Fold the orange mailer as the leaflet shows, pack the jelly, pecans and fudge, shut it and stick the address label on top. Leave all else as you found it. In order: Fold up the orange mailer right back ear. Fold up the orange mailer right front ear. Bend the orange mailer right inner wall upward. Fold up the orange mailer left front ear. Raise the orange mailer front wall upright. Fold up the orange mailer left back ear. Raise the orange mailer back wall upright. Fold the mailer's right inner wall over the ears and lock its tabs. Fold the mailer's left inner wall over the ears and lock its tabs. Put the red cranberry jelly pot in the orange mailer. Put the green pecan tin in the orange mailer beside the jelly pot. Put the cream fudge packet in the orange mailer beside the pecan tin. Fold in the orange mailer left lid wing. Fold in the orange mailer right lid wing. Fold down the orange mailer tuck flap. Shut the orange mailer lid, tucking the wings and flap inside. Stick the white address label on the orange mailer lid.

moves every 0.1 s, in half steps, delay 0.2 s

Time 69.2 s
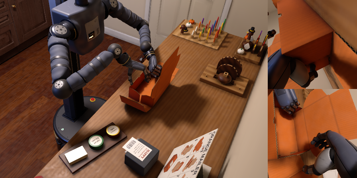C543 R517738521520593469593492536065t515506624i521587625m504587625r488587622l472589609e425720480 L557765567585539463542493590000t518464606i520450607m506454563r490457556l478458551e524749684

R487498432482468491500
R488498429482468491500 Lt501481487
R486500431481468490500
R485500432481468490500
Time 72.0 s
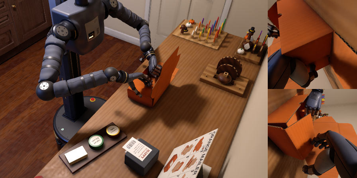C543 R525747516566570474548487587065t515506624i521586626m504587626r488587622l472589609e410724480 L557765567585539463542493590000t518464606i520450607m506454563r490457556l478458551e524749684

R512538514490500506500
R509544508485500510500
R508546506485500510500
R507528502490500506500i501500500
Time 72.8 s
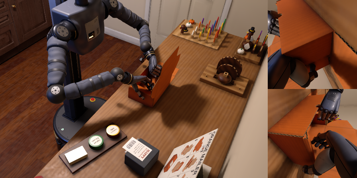C543 R529760523562571466549499587066t515506624i521588625m504587625r488587622l472589609e419731483 L557765567585539463542493590000t518464606i520450607m506454563r490457556l478458551e524749684

R504508499t500505500i500494500m500495500r500495500l500497500
R504516499498498501500l500497500 Lt501481488i504517485
R503518497497498503500t500505500i500499500m500495500r500495500l500498499
R503514497t500504500m500495500r500495500
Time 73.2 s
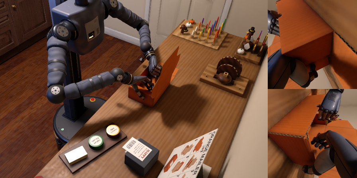C543 R529761523562571466549499587061t515509624i521585625m504584625r488585622l473586610e419732483 L557765567585539463542493590000t518464606i520450607m506454563r490457556l478458551e524749684

R502510496498500501500t500504500m500495500r500495500
R502508496t500504500m500495500r500495500l500497499
R500508494498500501500t500504500m500495500r500495500l500494500
R500510494t500504500m500495500r500495500l500494500
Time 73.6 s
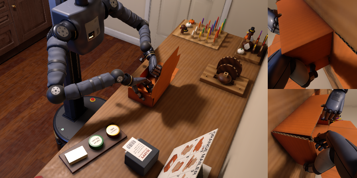C543 R529763523562571465548501588053t515513624i521586625m504578625r488578622l472585609e419732483 L557765567585539463542493590000t518464606i520450606m506454563r490457556l478458551e524749684

R500510494498500501500t500504500m500495500r500495500l500494500
R502510493497500503500t500504500m501500500r500495500l500494500
R502510493t500504500r500495500l500494500
R502510493t500504500r500495500l500494500
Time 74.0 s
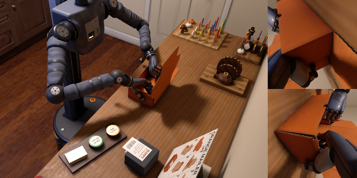C543 R528765522561571465548502588047t515518624i521586625m504574625r488572622l472577609e418732483 L557765567585539464542493591000t518464606i520450606m506454563r490457556l478458551e524749684

R500510494498500501500t500504500r500495500l500494500
R500510494t500504500r500495500l500495500
R500510494t500504500r500494500l500495500
R500510494498500501500t500504500m499500500r500494500l500495500
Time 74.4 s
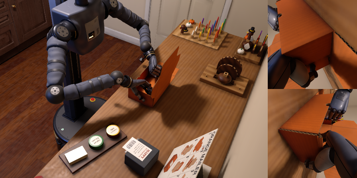C543 R528766521561570464548504588043t515522624i521586625m504575625r488566622l472569609e418732483 L557765567585539463542493590000t518464606i520450606m506454563r490457556l478458551e524749684

R500510494t500504500r500494500l500495500
R502508493497500503500t499504500r500500499l500495500
R502510493t499504500l500495500
R502510493t500504500m501500500l500495500
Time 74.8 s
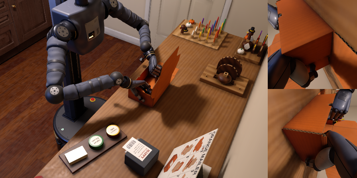C543 R527767521561570463548505588038t516527625i521586625m503575625r487562623l472563609e417732483 L557765567585539464542493591000t518464606i520450606m506454563r490457556l478458551e524749684

R501510492500502503500t500504500l500495500
R501508492t500504500r501500500l501495500
R502508493498500501500t500504500l501495500
Rt500504500
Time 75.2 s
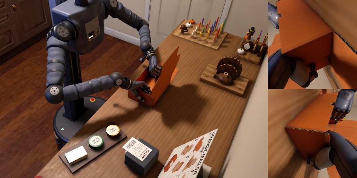C543 R527768520560571462548506588034t515532625i521586625m504576625r487565622l472557609e417732483 L557765567585539463542493591000t518464606i520450606m506454563r490457556l478458551e524749684

Rt500500499i500499500r500502500l500503500
Rt501513495i500491500m500496499r500508500l501522500
Rt503527488i499484499m500492498
R505510496t504529487i499483498m500490497r500506500
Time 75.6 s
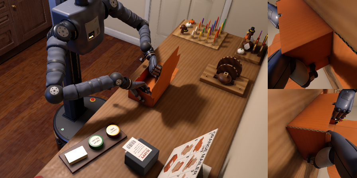C543 R527769519560570462548507588032t515534624i521585625m504576625r487568622l472557609e417732483 L557765567585539464542493591000t518464606i520450606m506454563r490457556l478458551e524749684

R506514498t503521491i500489499m500492498
R507520499t503517494i500493500r500499499l500501500
R507528499t503514495i500495500m500495499r500497499
R506534498t503513496i500496500m500497500
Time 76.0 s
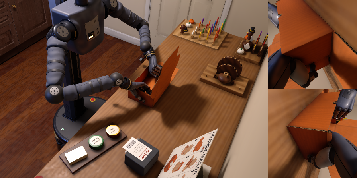C543 R527769519559571461549508587023t514538623i521578625m504573624r487574622l473576609e417733483 L557765567585539464542493591000t518464606i520450606m506455563r490457556l478458551e524749684

R507542499t503512496i500498500m500498500r500499500l500501500
R507548499t503511497m500499500r500501500
R506552498t503511497 L512518498
R507554496t504511497i500501500
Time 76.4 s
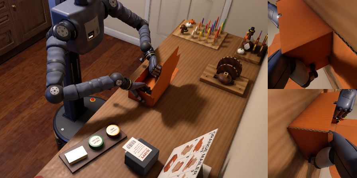C543 R527770519558572462549507587023t513536624i521576625m504571624r487572621l473577610e418733484 L557765567585539464542493591000t518464606i520450606m506454563r490457556l478458551e525749684

Rt504511496l500501500 L512518498
Rt504512496
R505542491 L510518497
Rm500501500l500501500
